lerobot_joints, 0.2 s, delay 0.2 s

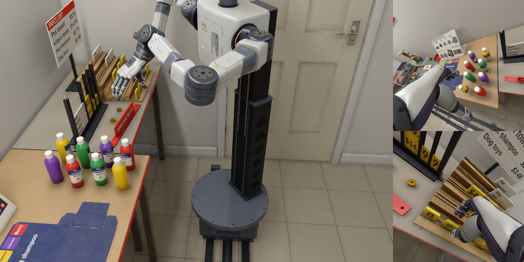R joints 52 104 -112 121 -5 -40 121, 270 -528 866, 1 0 -100, 80 -60 0, 35, tips 15 21 124, 23 72 125, 6 72 125, -10 40 66, -21 39 59. L joints 90 24 -81 116 57 -98 87, 503 12 1147, 0 0 -100, -100 0 0, 96, tips 15 12 123, 21 -106 124, 4 -106 125, -13 -107 122, -28 -104 102. Torso joints 792. Base. Camera 884 1160 1855, -40 -69 -61, -86 52 -2
{"right_j1.pos": 51.5, "right_j2.pos": 103.9, "right_j3.pos": -112.4, "right_j4.pos": 121.4, "right_j5.pos": -5.4, "right_j6.pos": -39.6, "right_j7.pos": 120.8, "right_grip.pos": 37, "right_thumb_x.pos": 14.7, "right_thumb_y.pos": 21.5, "right_thumb_z.pos": 124.5, "right_index_x.pos": 23.4, "right_index_y.pos": 71.9, "right_index_z.pos": 125.5, "right_middle_x.pos": 6.2, "right_middle_y.pos": 71.6, "right_middle_z.pos": 125.3, "right_ring_x.pos": -9.6, "right_ring_y.pos": 40.3, "right_ring_z.pos": 65.8, "right_little_x.pos": -21.5, "right_little_y.pos": 38.6, "right_little_z.pos": 59.4, "left_j1.pos": 89.8, "left_j2.pos": 23.8, "left_j3.pos": -80.7, "left_j4.pos": 115.6, "left_j5.pos": 56.5, "left_j6.pos": -98.0, "left_j7.pos": 86.6, "left_grip.pos": 100, "left_thumb_x.pos": 15.1, "left_thumb_y.pos": 12.0, "left_thumb_z.pos": 123.1, "left_index_x.pos": 21.1, "left_index_y.pos": -105.7, "left_index_z.pos": 124.2, "left_middle_x.pos": 4.0, "left_middle_y.pos": -106.2, "left_middle_z.pos": 125.3, "left_ring_x.pos": -12.5, "left_ring_y.pos": -106.9, "left_ring_z.pos": 121.6, "left_little_x.pos": -28.1, "left_little_y.pos": -104.4, "left_little_z.pos": 102.2, "t1.pos": 791.9, "forward.pos": 0.0, "left.pos": 0.0, "turn_left.pos": 0.0}

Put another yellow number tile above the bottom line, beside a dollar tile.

{"right_j1.pos": 51.4, "right_j2.pos": 103.1, "right_j3.pos": -112.5, "right_j4.pos": 120.3, "right_j5.pos": -5.3, "right_j6.pos": -38.7, "right_j7.pos": 120.7, "right_grip.pos": 30, "right_thumb_x.pos": 14.7, "right_thumb_y.pos": 26.5, "right_thumb_z.pos": 124.5, "right_index_x.pos": 23.4, "right_index_y.pos": 66.9, "right_index_z.pos": 125.5, "right_middle_x.pos": 6.2, "right_middle_y.pos": 66.6, "right_middle_z.pos": 125.3, "right_ring_x.pos": -10.4, "right_ring_y.pos": 40.3, "right_ring_z.pos": 65.7, "right_little_x.pos": -21.2, "right_little_y.pos": 39.3, "right_little_z.pos": 58.9, "left_j1.pos": 89.8, "left_j2.pos": 23.8, "left_j3.pos": -80.7, "left_j4.pos": 115.5, "left_j5.pos": 56.5, "left_j6.pos": -97.9, "left_j7.pos": 86.5, "left_grip.pos": 100, "left_thumb_x.pos": 15.1, "left_thumb_y.pos": 12.0, "left_thumb_z.pos": 123.1, "left_index_x.pos": 21.1, "left_index_y.pos": -105.7, "left_index_z.pos": 124.2, "left_middle_x.pos": 4.0, "left_middle_y.pos": -106.2, "left_middle_z.pos": 125.3, "left_ring_x.pos": -12.5, "left_ring_y.pos": -106.9, "left_ring_z.pos": 121.6, "left_little_x.pos": -28.1, "left_little_y.pos": -104.4, "left_little_z.pos": 102.2, "t1.pos": 791.9, "forward.pos": 0.1, "left.pos": 0.0, "turn_left.pos": 0.0}
